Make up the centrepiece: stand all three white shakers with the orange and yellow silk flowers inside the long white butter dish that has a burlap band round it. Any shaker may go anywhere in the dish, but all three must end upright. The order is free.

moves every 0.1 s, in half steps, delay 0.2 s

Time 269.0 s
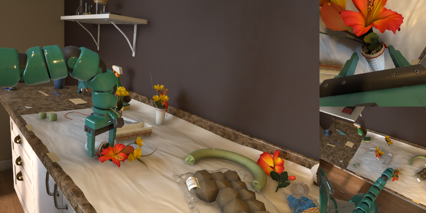C515 R460593437493599513444507418078e415525404

R500500502502500500460
R498498502502500500460
R496498501500500500460
R498498502500500500475
hold
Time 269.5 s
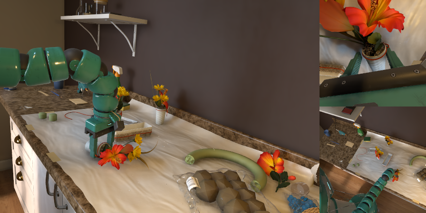C515 R460594438493599514443508418046e416525403

hold
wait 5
R496498501
hold
hold
hold
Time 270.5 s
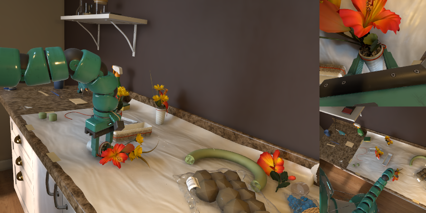C515 R460594438493599514443508418046e415525403

R503476496499498494500
R508454489496498487500
R518442476491496476500
R525440465486492470500
R526448459485490467500
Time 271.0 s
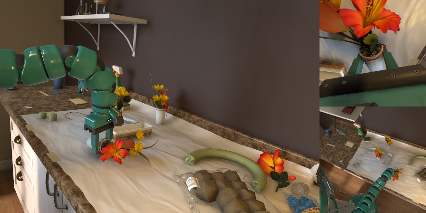C515 R461588436500599513445511417046e410526406

R531452458483492465500
R529458458483492465500
R527462457483490465500
R528462462483490463500
R528464464483490463500e460528494
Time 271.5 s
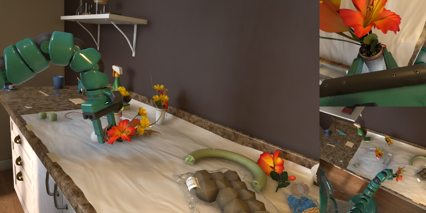C515 R468576426528596502456514411046e399530407

R528464462483492463500
R524468461483492463500
R528464462486490461500
R526466461485490463500
R526466461485490463500
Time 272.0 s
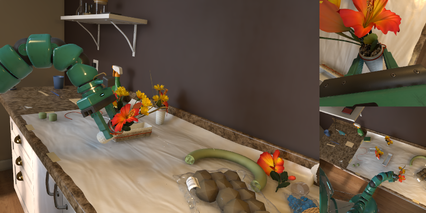C515 R475566416558581493468514406046e390538403

R526464463485492463500
R526464461485492463500
R524464459485490463500
R527462456485490463500
R527462454485490463500e483528449
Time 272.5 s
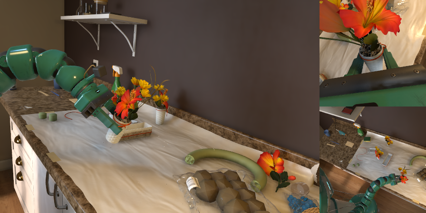C515 R483558405581558489480509402046e384546391

R528462452485492465500
R528462452487492468500
R522466461491494476500
R515476470494496485500
R506486485497498491500
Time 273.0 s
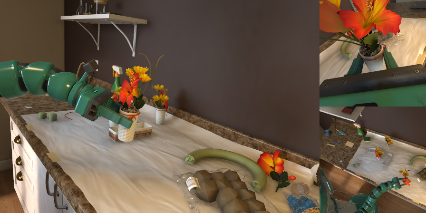C515 R490548393595531490489501401046e383551378

R501496494
hold
hold
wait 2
R498504502e500508502
R498518502e500522502
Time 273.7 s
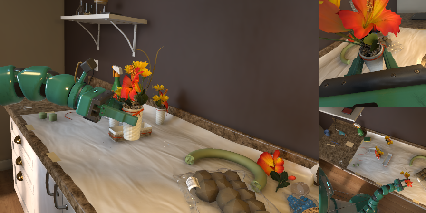C515 R492546389596526491491500400046e383552376

R498532502e500536500
R498544502e498544500
R497554504e496548499
R497552504e496548499
R498544502e500546500
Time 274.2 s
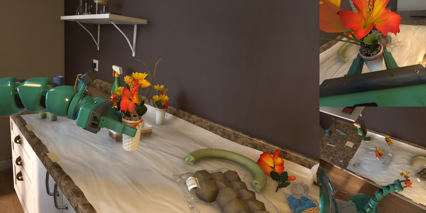C515 R492556389596526491491500400046e382561376

R498540502e500544500
R500540502e500544500
R500540502e500544500
R498542502e500544500
R498542502e498544500
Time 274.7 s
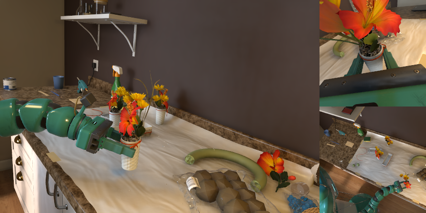C515 R492568389596526491491500400046e382573376

R497540504e500544500
R498532502e502542498
R498520502e504530501
hold
hold
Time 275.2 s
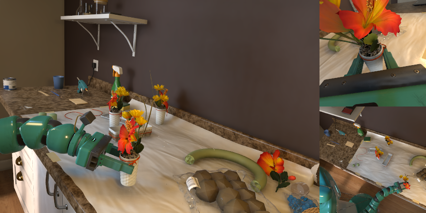C515 R492578389596526491491500400046e383584376

hold
hold
hold
R498514502496500501500
R498528502495500505500
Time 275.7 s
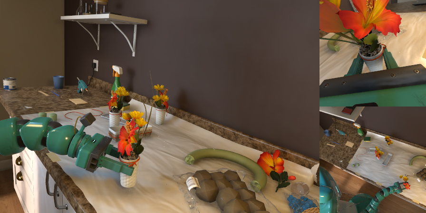C515 R492578389596526491491500400046e383584376

R498528502495500505500
R498520502
R498512502
hold
hold
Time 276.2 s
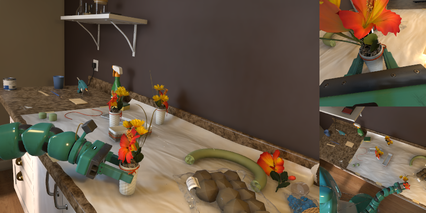C515 R492584389595528490491497400046e382585376

hold
hold
R500500502500500500531
hold
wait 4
R490498502
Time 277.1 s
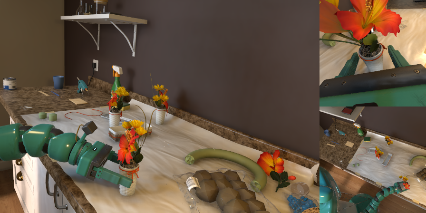C515 R492584389595528490491497400077e382585376

R477496505
R463492506
R446486506500500500500
R441484505e456504499
R445488506e457504504
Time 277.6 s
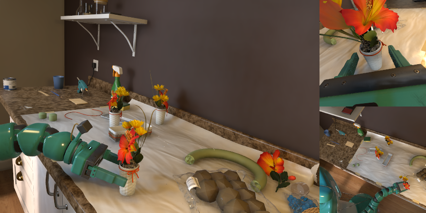C515 R486583390595528491491497400077e376586375

R457488506e467504501
R469492505
R481494505
R491496503
hold
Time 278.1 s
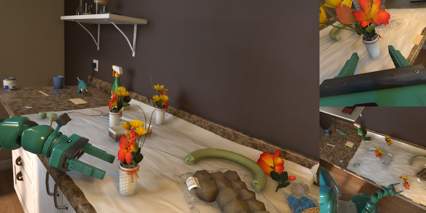C515 R474581391595529491491497400077e368587375

hold
R491498521500500500511
R483498544
R473498571502498502500
R467498588502496502500e483496558
R461496599e478496565
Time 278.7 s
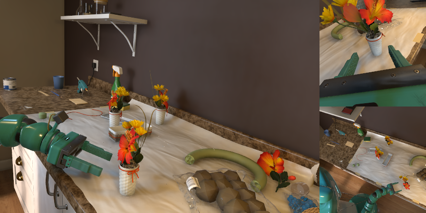C515 R472581397595529491491497400077e367587380

R458496601500496502500e480494566
R456498603500496502500
R456500603501494504500
R454500602501494504500
R455498600501494504500
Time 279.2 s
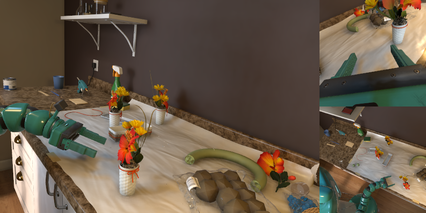C515 R462580423595530494495498400088e362585396

R454496602502494502500e474486567
R454496602502494502500
R454500602501494504500
R457496601501492504500
R458498601501492504500
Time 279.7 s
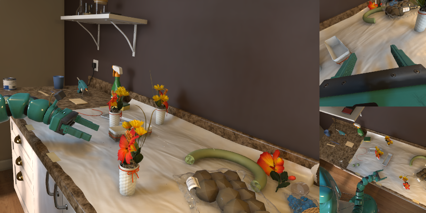C515 R450580449594533499500499400088e356582414

R460500601499494504500
R466498606501494504500
R472500607501494504500
R484496609502494502500
R496498605502494502500
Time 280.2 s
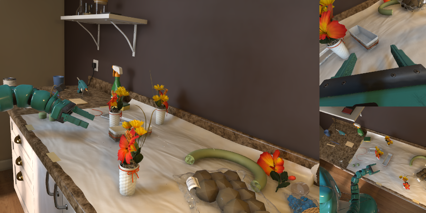C515 R441580477593536504504499400088e352574432

R511498591
R521498574501496504500
R525500548
R524498526502496502500
R517500509
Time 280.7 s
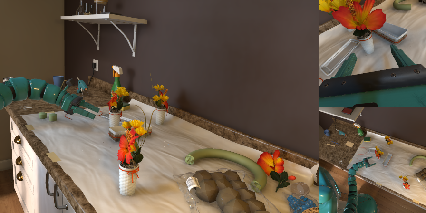C515 R442579500593537506507499400088e357563449

hold
hold
R498498500
hold
R510502500500500500493
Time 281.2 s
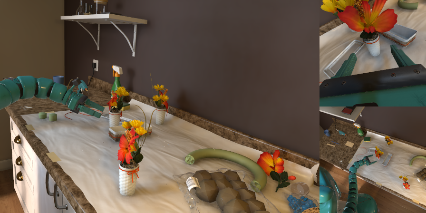C515 R445580503592538508508500400088e359562449

R530506501
R550510502
R564514504
R564512504
R548510503
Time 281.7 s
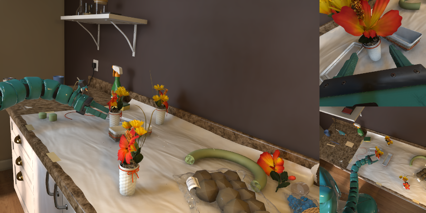C515 R455582503592537507508500400081e367559451

R528506500
hold
hold
R498498500
R500498500502500500460
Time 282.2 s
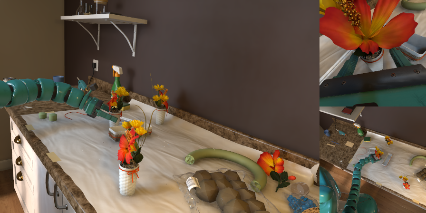C515 R462583504592538508508500400081e372556452

R498498500500500500460
R498498498500500500460
R498498498500500500462
R498498498
hold
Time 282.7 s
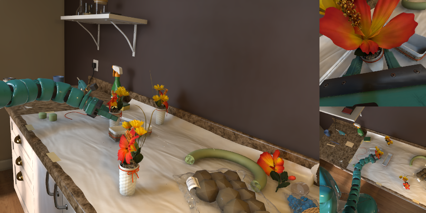C515 R462583504592538508508500400047e372556452

R498498500
hold
hold
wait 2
R501482492500498498500
R505462482
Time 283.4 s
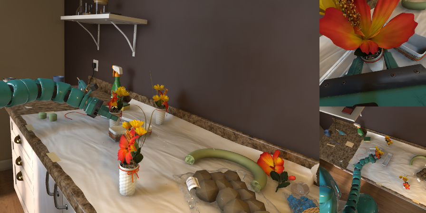C515 R462583504592538508508500400046e372556452

R511440465
R515428454
R521426442500498498500
R527432431498498498500
R532436424498498498500
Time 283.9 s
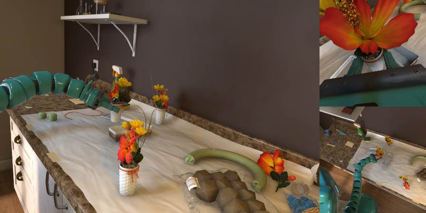C515 R466569495592538510510501401046e374558445

R536438422500498498500
R539452417500498498500
R539466413498498500500
R542484409498498500500
R542500407500496498500e526522437
